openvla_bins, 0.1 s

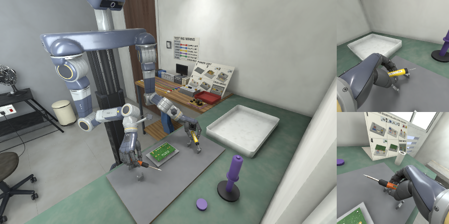R -131 224 673, 31 91 27, -26 35 -90, 12, tips 15 33 124, 20 61 126, 4 59 125, -13 55 122, -28 66 109. L 142 137 827, 24 97 7, -97 24 -8, 11, tips 15 -35 124, 24 -61 125, 7 -60 125, -10 -43 56, -22 -42 51. Base. Camera 631, -2 -86 -52

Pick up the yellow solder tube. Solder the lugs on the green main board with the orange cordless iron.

132 125 129 121 109 124 1 128 128 128 128 128 128 128 128 128 128 128 128 128 128 128 127 127 128 135 147 133 0 128 128 128 128 128 128 128 128 128 128 128 128 128 128 128 128 128 128
